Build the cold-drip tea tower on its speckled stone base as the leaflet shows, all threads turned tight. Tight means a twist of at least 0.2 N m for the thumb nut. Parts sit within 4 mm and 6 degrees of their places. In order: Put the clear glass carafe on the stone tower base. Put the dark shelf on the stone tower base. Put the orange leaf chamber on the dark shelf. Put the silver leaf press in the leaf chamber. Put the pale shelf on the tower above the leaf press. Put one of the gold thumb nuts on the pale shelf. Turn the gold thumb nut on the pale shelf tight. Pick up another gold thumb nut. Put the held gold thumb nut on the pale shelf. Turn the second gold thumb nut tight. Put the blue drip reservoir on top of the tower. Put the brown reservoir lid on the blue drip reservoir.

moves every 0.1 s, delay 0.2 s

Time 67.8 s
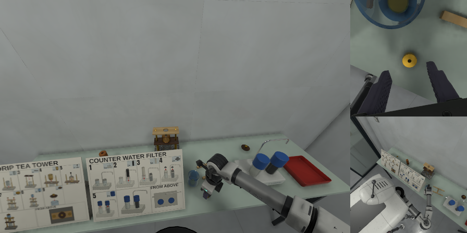C534 R543660316500600500566500575052e592580243

R500517501
R500521501
R500521501501499500500
R500517501
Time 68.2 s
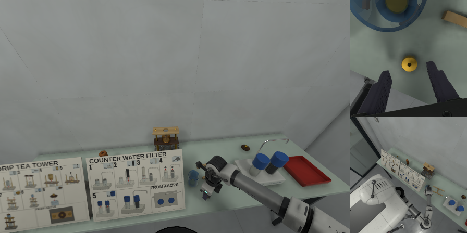C534 R543666316500600499566500575052e592583244

R500512501
R500506501
R500502500
hold
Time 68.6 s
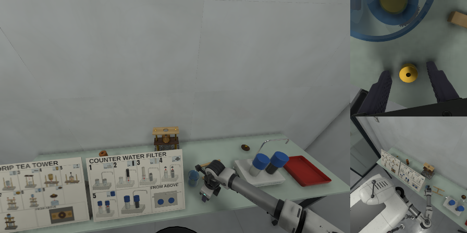C534 R543671316500600500566500576052e592586245

R500500500500500500460
R500500500500500500460
R500500500500500500460
R500500500500500500460
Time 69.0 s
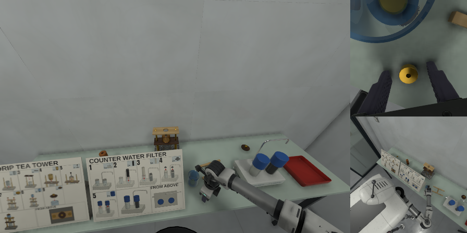C534 R543671316500600500566500576045e592586245

R500500500500500500469
hold
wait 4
R500487501
R500472503
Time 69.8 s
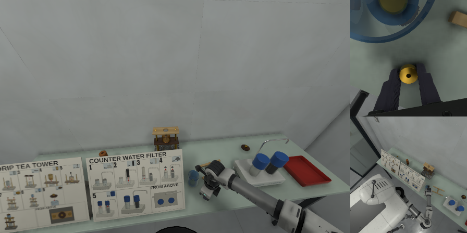C534 R543671316500600500566500576025e592586245

R500461509
R498456516
R497456524e499483518
R497459531
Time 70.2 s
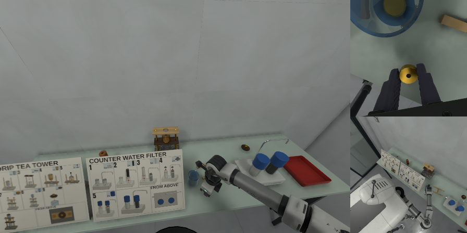C534 R543659319500600501566500576025e592578247

R497464537500499500500
R496467541
R494470543500498500500
R491471543
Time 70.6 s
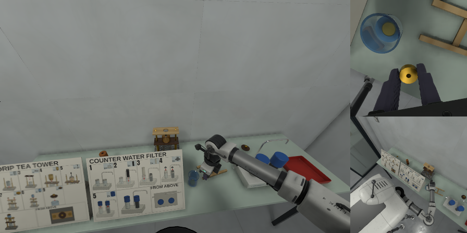C534 R542642333500600500565500576025e590572260

R488471542500499499500
R484471541500499499500
R479471539501498500500
R475472536
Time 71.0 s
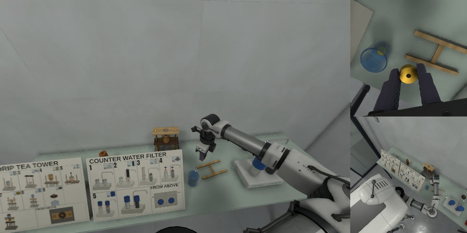C534 R537629351500600500563500577025e584566277

R471471532500499500500
R467472530500499500500
R465473528
R463474526501498500500
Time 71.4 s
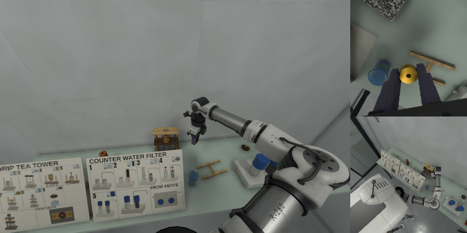C534 R526617366500600500562500579025e575560293

R464477525
R467482523500499500500
R476493516
R485501510
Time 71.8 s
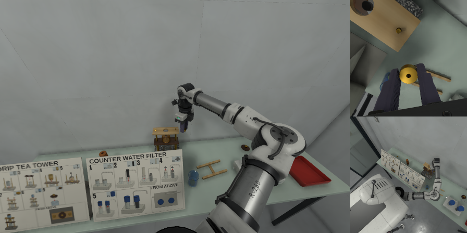C534 R511606377500600500560500580025e563556306

R493503505
hold
hold
hold
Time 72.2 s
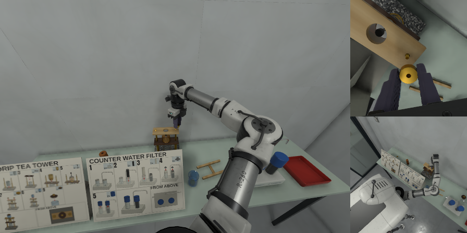C534 R505606381500600500560500580025e559556310

R497506502
R494511505
R494513505
R496511502
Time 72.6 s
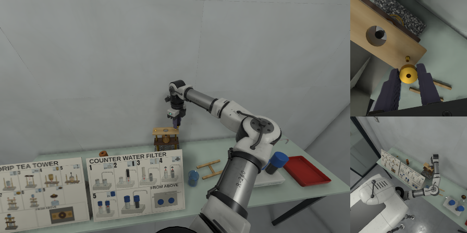C534 R504608382500600500560500580025e558557311

R499510500
R500509500
R500506500
hold
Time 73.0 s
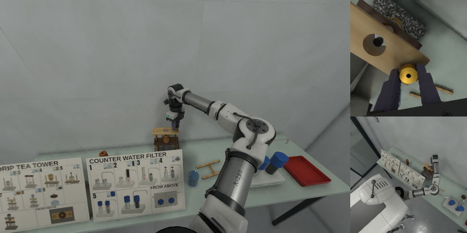C534 R503612383499600500560500580025e558559312

hold
R501503500500505499500
R501503500500510499500
R501503500500514500500
R501503500500517500500
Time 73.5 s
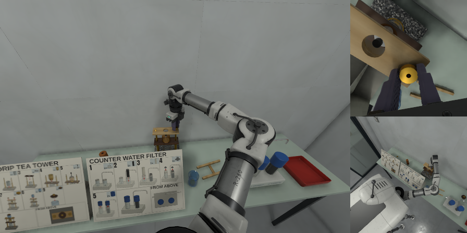C534 R503612383500600500563500577025e558559312

R501502500500516499500
R501502500500513499510
R501502500500508500500
hold
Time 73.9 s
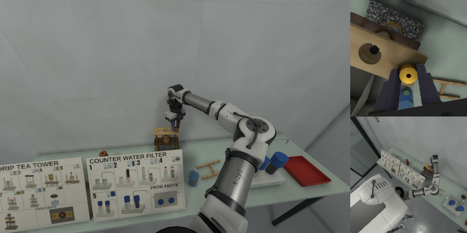C534 R503612383500600500579500562025e558558311

hold
hold
hold
R500500500500498499500
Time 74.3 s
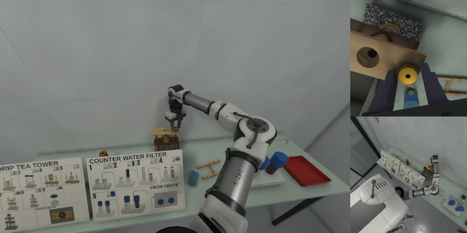C534 R503613383500600500582500558035e558558311

R500500500500486500500
R499500500500471500500
R500500500499459500500
R500500500499451500500
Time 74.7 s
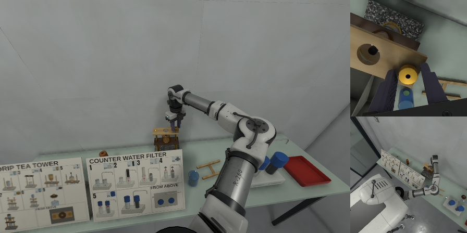C534 R503613383500600500568500574035e558559311

R500500500500447500500
R499500500500447500500
R500500500500447500500
R500500500499447500500
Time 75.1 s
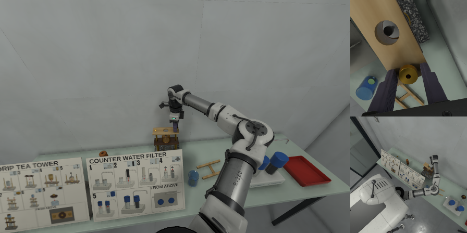C534 R503613383500600500499500600035e558562312

R500500500499446500500
R500500500500446500500
R500500500500447500500
R500500500499447500500
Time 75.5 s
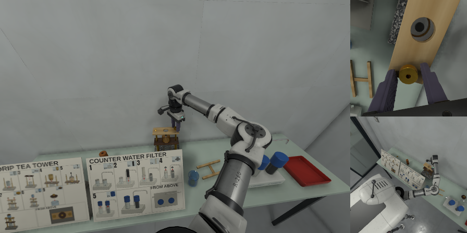C534 R503613383500600500428500569035e559565313

R500500500499447500500
R500500500500448500500
R500500500500454500500
R500500500500463500465
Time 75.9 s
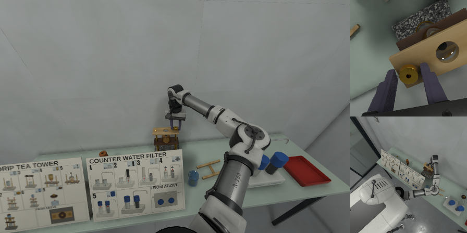C534 R503613383500600500400500499035e559567313

R500500500500479500500
hold
hold
hold
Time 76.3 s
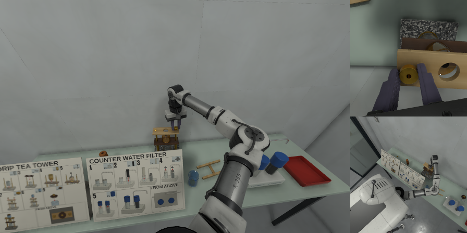C534 R503613383500600501406500465025e559568313

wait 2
R500500500500514500500
R500500500500530500500
R501500500500542500500
R501500500500549500500
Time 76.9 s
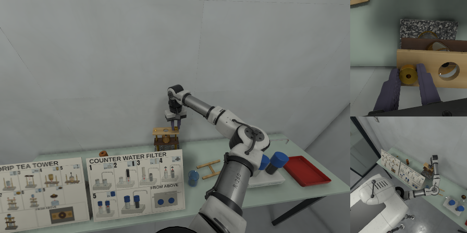C534 R503613383500600500402500478025e559567313

R501500500500552500500e500498500
R501500500500553500500
R501500500501554500500
R501500500501554500500
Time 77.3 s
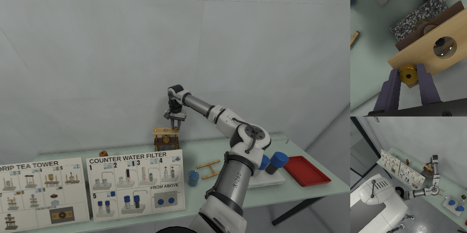C534 R503613383500600500412500548025e559566313

R501500500500553500500
R501500500500553499500
R501500500501554499500
R501500500501554500500
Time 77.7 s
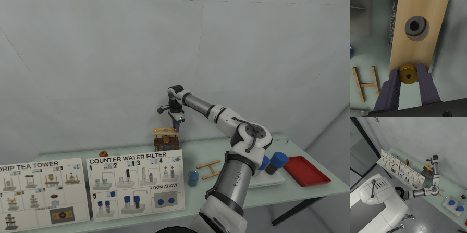C534 R503613383500600500472500596025e558563312

R501500500500553500500
R501500500500552499500
R501500500501546499500
R501500500501536499510
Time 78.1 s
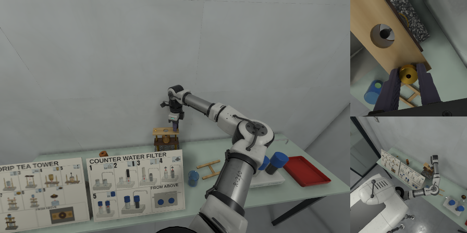C534 R503613383500600500549500587025e558560312

R501500500500521499500
hold
hold
R500500500500497500500
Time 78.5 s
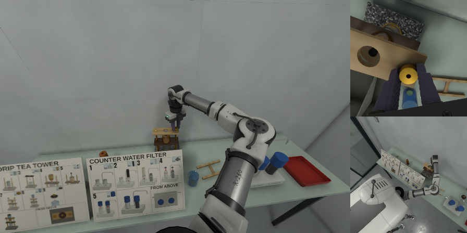C534 R503613383500600500582500558034e558559311

R500500500500486500500
R500500500500472500500
R500500500500459500500
R500500500500451500500
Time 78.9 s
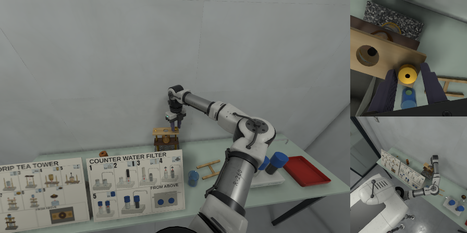C534 R503613383500600500573500569035e558559312

R500501500500447500500
R499501500500446500500
R500500500500447500500
R500500500499447500500
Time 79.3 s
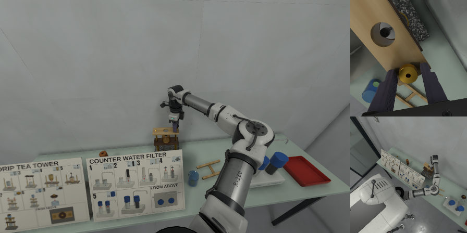C534 R503613383500600500509500600035e559563312

R500500500499447500500
R500500500500447500500
R500500500500446500500
R500500500499446500500
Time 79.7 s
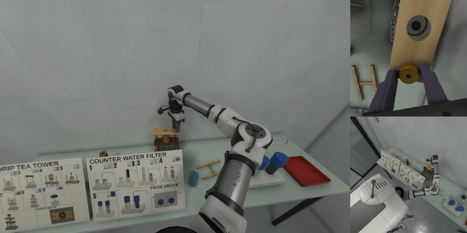C534 R503613383500600500436500577035e559565312

R499500500499447500500
R500500500500448500500
R500500500500454500500
R500500500500464500465
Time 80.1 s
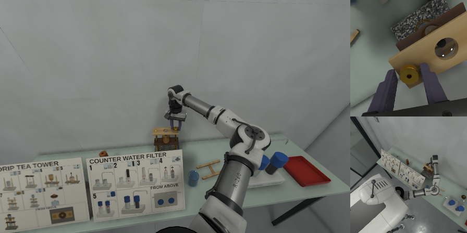C534 R503613383500600500400500508035e559567313

R500500500500479500500
R500500500
hold
hold
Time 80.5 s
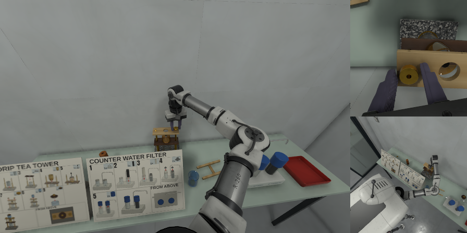C534 R503613382500600501406500465025e559568313

hold
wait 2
R500500500500514500500
R500500500500530500500
R501500500500542500500e500500500
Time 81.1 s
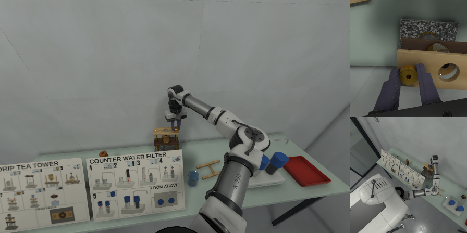C534 R503613383500600501406500467025e559568313

R501500500500549500500
R501500500500553500500
R501500500500553500500
R501500500500553500500
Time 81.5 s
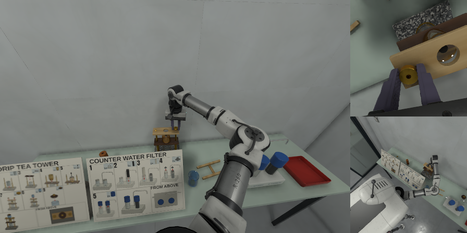C534 R503613382500600500405500530025e559567313

R501500500500554499500
R501500500500554499500
R501500500501553500500
R501500500501553499500
